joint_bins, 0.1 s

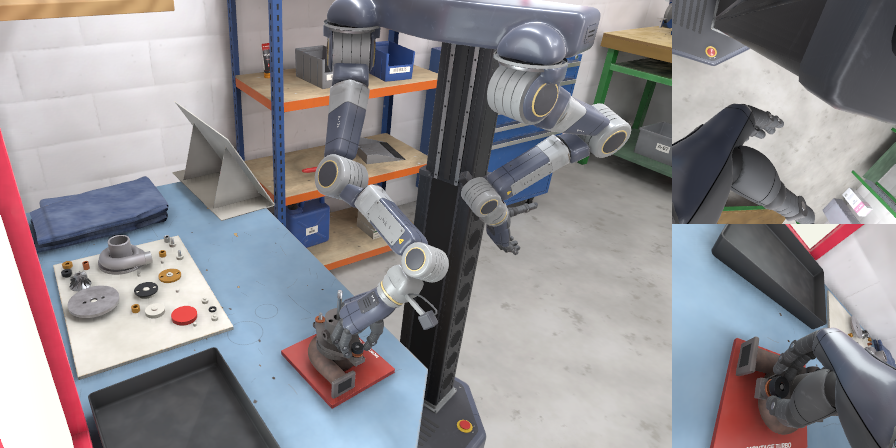R joints -41 43 -45 43 -5 -97 101, 406 109 100, -11 -17 -98, 85 -53 0, 26, tips 15 25 125, 24 66 126, 6 65 125, -10 41 57, -22 41 52. L joints -17 -63 -17 120 0 -103 0, -147 186 191, -91 39 -14, -2 29 96, 96, tips 15 12 123, 21 -106 124, 4 -106 125, -13 -107 122, -28 -104 102. Torso joints 717. Base. Camera 1070 609 869, -66 -56 -50, -66 75 3

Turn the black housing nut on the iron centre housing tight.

150 115 110 154 120 146 94 69 128 128 128 128 128 128 128 128 128 128 128 128 128 128 128 128 128 128 128 128 128 128 255 128 128 128 128 128 128 128 128 128 128 128 128 128 128 128 128 128 128 128
